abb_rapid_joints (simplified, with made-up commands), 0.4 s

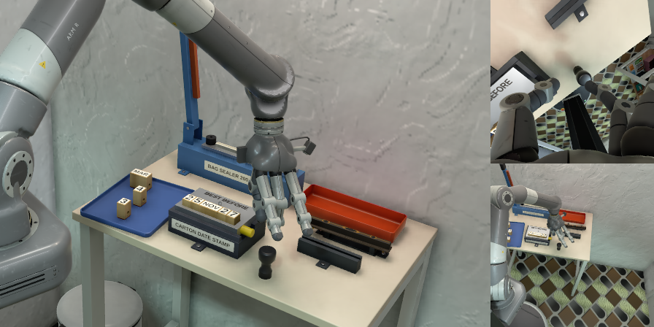R joints -30 47 -38 97 4 59 81, 612 -40 112, -8 -21 -97, -33 -92 23, 44, tips 0 -34 176, 30 125 157, 0 33 178, -30 123 159. Torso joints 864. Base. Camera -291 -956 903, 59 66 -46, 76 -64 7
MoveAbsJ [-29.7,46.6,-38.4,97.1,3.6,58.5,81.1], v10, fine, tool0;
g_MoveTo 43.5;
Set_thumb [0.0,-34.2,176.3];
Set_index [30.3,124.6,157.1];
Set_middle [0.0,32.6,178.0];
Set_ring [-30.3,122.8,158.8];
Set_torso [863.8];
Set_base [0.0,0.0,0.0];

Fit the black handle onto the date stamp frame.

MoveAbsJ [-16.6,37.3,-25.4,106.1,3.7,45.0,47.9], v150, fine, tool0;
g_MoveTo 43.6;
Set_thumb [0.0,-34.4,176.2];
Set_index [30.3,124.5,157.2];
Set_middle [0.0,33.1,178.3];
Set_ring [-30.3,125.1,156.6];
Set_base [-0.1,0.0,0.0];
